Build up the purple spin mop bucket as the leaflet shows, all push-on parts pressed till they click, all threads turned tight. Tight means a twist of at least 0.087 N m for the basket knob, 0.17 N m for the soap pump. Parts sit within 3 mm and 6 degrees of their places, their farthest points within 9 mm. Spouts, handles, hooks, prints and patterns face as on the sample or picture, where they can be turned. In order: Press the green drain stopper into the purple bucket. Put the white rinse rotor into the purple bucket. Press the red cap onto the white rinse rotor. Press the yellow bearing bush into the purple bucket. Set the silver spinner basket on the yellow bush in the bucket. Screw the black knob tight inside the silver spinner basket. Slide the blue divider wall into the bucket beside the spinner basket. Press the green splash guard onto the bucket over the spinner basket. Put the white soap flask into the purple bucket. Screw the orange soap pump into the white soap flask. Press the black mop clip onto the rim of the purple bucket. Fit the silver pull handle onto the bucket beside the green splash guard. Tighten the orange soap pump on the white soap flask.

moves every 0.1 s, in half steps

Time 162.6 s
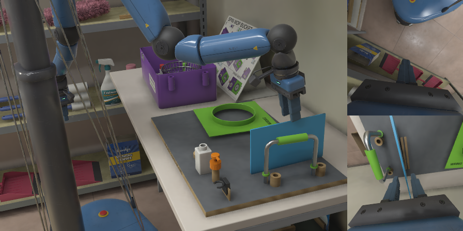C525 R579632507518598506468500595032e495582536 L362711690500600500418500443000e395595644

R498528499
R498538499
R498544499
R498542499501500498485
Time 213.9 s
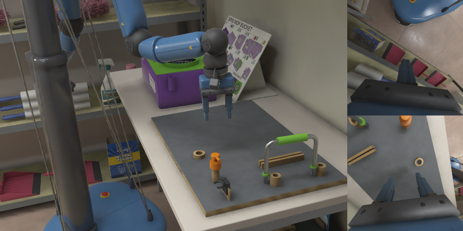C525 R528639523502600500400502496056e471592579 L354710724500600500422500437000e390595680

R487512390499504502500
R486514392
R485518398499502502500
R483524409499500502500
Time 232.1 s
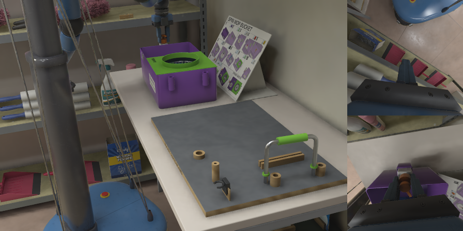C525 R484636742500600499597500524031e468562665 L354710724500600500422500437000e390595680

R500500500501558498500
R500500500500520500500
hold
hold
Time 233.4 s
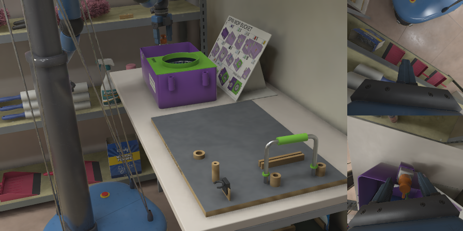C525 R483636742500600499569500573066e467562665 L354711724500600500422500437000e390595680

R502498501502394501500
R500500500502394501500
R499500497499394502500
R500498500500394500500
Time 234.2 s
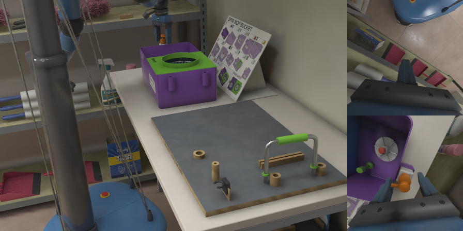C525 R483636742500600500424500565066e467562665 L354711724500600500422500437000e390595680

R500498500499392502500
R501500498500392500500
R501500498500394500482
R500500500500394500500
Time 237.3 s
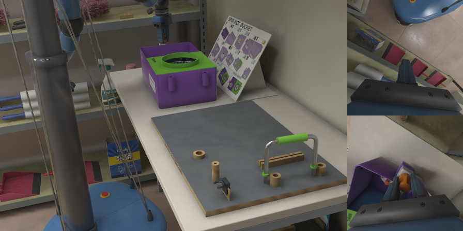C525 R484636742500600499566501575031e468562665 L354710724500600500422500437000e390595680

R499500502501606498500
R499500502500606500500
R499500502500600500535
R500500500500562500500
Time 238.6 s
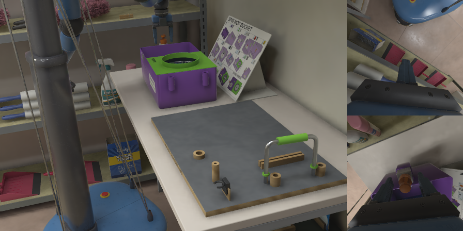C525 R483637742500600499598500522066e468562666 L354710724500600500422500437000e390595680

R500500500502396501500
R500500500502394501500
R501498498500394500500
R500498500499392502500
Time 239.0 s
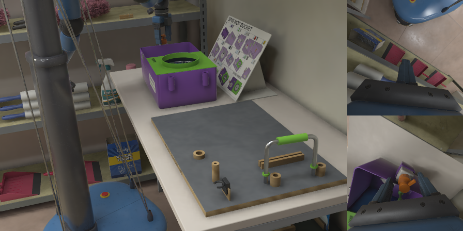C525 R484636742500600500552500585066e467562665 L354710724500600500422500437000e390595680

R498500499499392502500
R500500500500394500500
R500500500500394500500
R500498500500392500500
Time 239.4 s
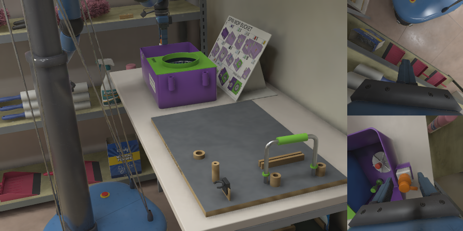C525 R483637742500600499473501596066e468562666 L354711724500600500422500437000e390595680

R500500500500392500500
R499500497499392502500
R498498499499394502500
R500498500500394500500
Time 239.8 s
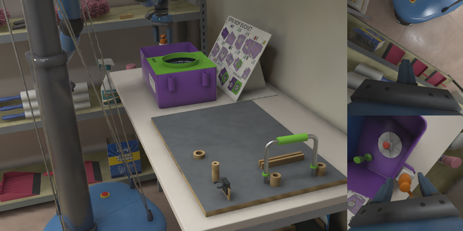C525 R483636742500600499411500546066e468562666 L354710724500600500422500437000e390595680

R500500500500392500500
R501500498499392502500
R500500500499392502500
R500500500502392501500
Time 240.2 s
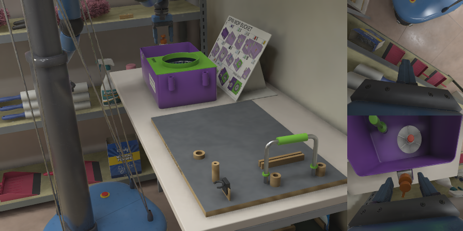C525 R483637742500600499406500465066e468561666 L354710724500600500422500437000e390595680

R500500500502394501500
R501500498500394500500
R500498500500394500500
R500498500500392500500
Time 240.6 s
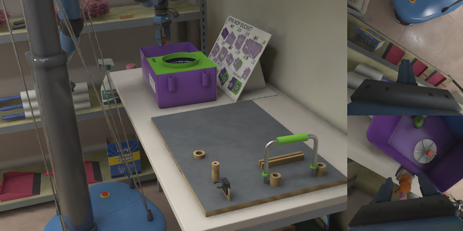C525 R484636742500600500461500408066e467562665 L354710724500600500422500437000e390595680

R500500500500392500500
R498500499500392500500
R498500499499392502500
R500500500499394502482
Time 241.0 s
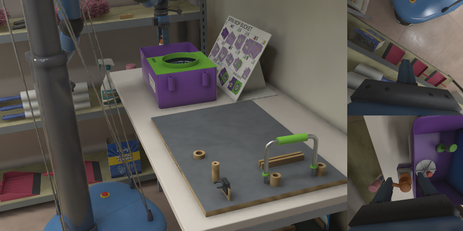C525 R483637742500600499542499409066e467562665 L354710724500600500422500437000e390595680

R502498501502394501500
R500500500502400501500
R501500498500438500500
R500498500500478500500
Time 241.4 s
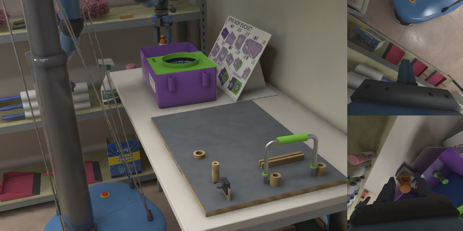C525 R484637742500600500589500455048e467562665 L354710724500600500422500437000e390595680

hold
R500500500500500500480
hold
hold
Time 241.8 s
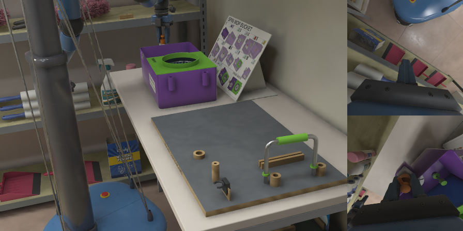C525 R484636742500600500590500456031e468562665 L354711724500600500422500437000e390595680

hold
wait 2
R500500500500546500500
R498500499500590500500
R500500500500604500500
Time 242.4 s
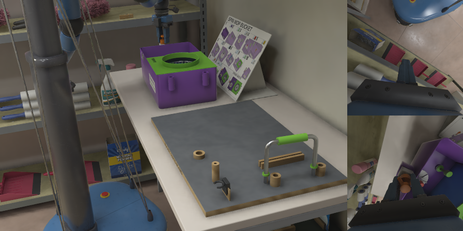C525 R484637742500600500570500429031e468562665 L354710724500600500422500437000e390595680

R500500500498606499500
R500500500498606499500
R500500500501604498500
R498500499501604498500
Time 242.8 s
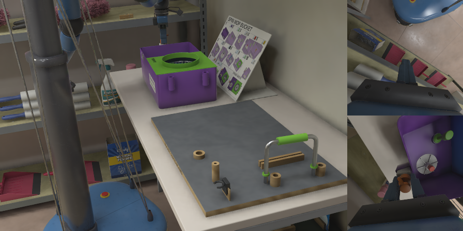C525 R484637742500600500497500400031e468562665 L354711724500600500422500437000e390595680

R497500501500606500500
R499500502500606500500
R499500502500606500500
R499500502500604500500
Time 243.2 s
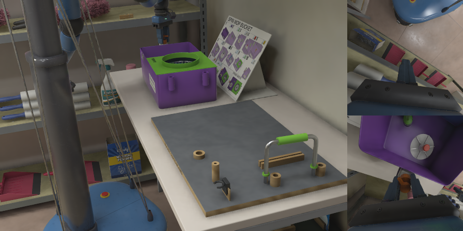C525 R484637742500600499426500433031e467562665 L354710724500600500422500437000e390595680

R499500502500606500500
R499500502500606500500
R499500502501598498500
R502500501500562500500
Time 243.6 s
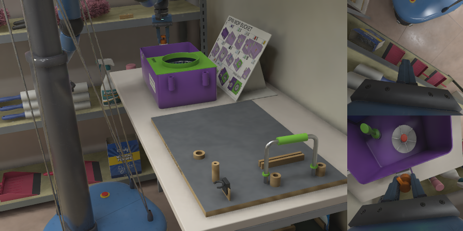C525 R483637742500600499400500504031e467562666 L354710724500600500422500437000e390595680

R500500500
R501500498500504500500
hold
hold
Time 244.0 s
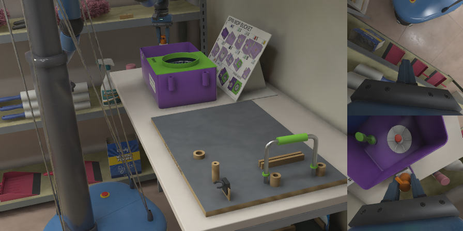C525 R483637742500600499401500513031e468562666 L354711724500600500422500437000e390595680

hold
hold
R500500500500502500520
hold
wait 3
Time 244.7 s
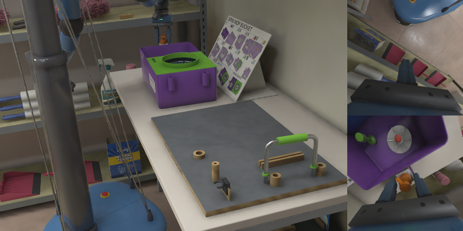C525 R484637742500600499401500514051e468562666 L354711724500600500422500437000e390595680

hold
hold
hold
R498484499
R498466499
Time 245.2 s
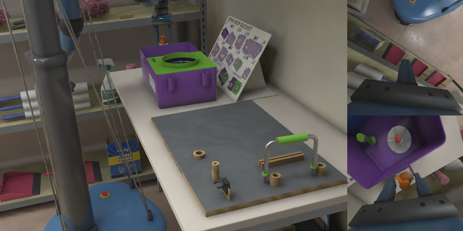C525 R483634742500600499401500514051e468562665 L354711724500600500422500437000e390595680

R501450498
R500444496
R498456474501502498500
R499474447501506498500
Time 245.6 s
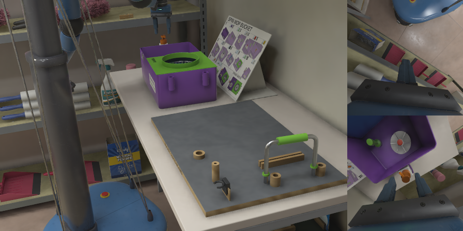C525 R483624738501600500401500515051e467567661 L354711724500600500422500437000e390595680

R510482423506510497500
R523482412514512496500
R530484407516514495500
R534488409516514495500
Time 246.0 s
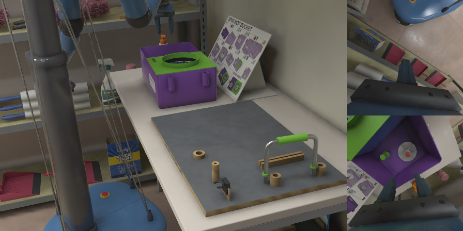C525 R488620719504599511403501524051e465582642 L354710724500600500422500437000e390595680

R536492413511514497500
R531494421505512498500
R523498442500508500500
R514502462497506501500
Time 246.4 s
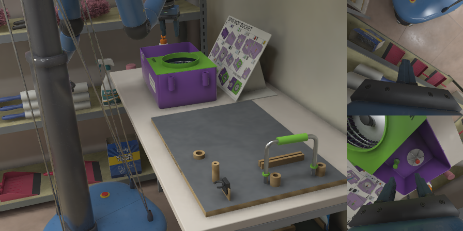C525 R494619704506599514405501532051e464590627 L354710724500600500422500437000e390595680

R507502483
hold
hold
B497499500
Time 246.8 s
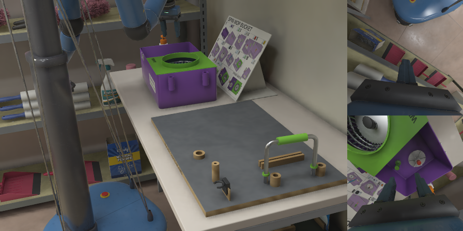C525 R494619703506599513406501533051e464590625 L354711724500600500422500437000e390595680

B486495500
B471489500
B459483500
B453480500
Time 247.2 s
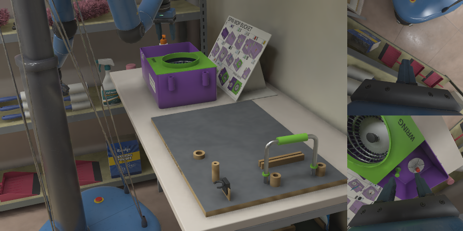C525 R487620692505599513405501533051e458590615 L347711712500600499422499437000e384595670

B452480499
R498498495 B456482499
B466487500
B481493500
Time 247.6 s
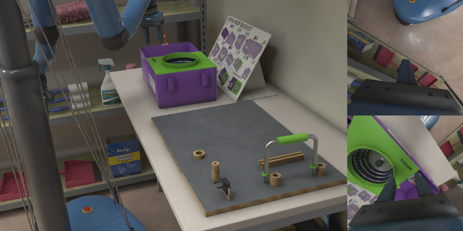C525 R476619672506599514406501533051e447590597 L337710694500600501422501438000e373595652

hold
hold
hold
hold
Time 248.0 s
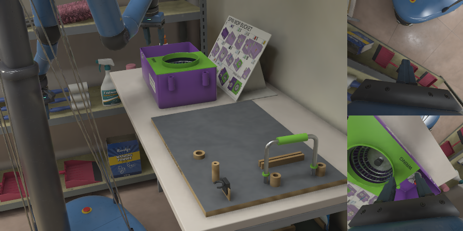C525 R478620675506599513406501533051e447590596 L337711696500600500422500438000e373595651

hold
hold
hold
hold
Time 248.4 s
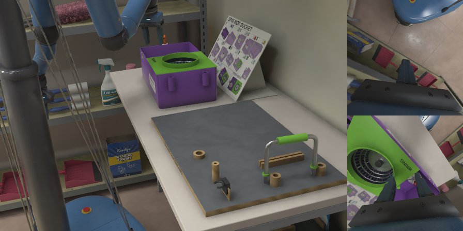C525 R476619673506599514406501533051e447590596 L337710695500600500422500438000e372595651

hold
hold
R504500484
R508498464
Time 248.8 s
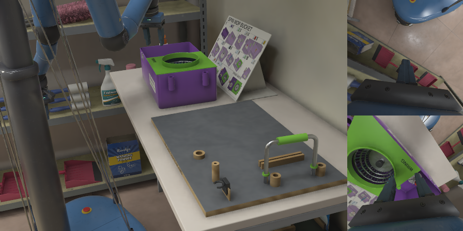C525 R478620671506599513406501533051e447590595 L337711695500600500422500438000e373595651

R516500436
R524506413
R532512403
R535514401499502502500
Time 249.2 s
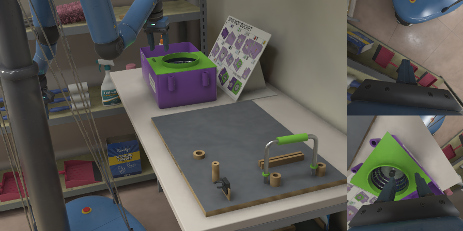C525 R483621652506599514406501533051e444594582 L337710695500600500422500438000e372595651

R536516399497508501500
R535518398496514503500
R535520398495516504500
R537520397495516504500
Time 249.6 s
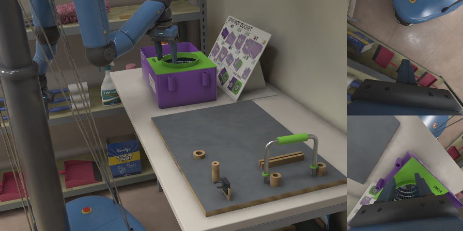C525 R491625630504599511409499542051e438595570 L337710695500600500422500438000e372595651

R539520398496516503500
R538522400496516503500
R536522399498516504500
R536520399499516502500
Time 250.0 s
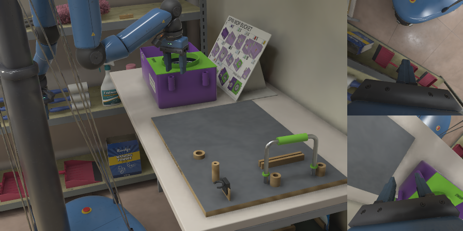C525 R499630607502599510415496553051e432595565 L337710695500600500422500438000e372595651

R536520399497518501500
R535522398496518503500
R535522398497516501500
R536520396497516501500
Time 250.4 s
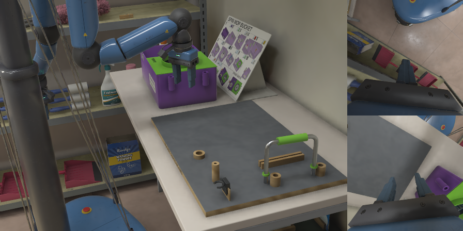C525 R507635585502600509423496563051e429595566 L337710695500600500422500438000e372595651

R534520396497516501500
R531520396496516500500
R528518394496516500500
R528516394496518500500
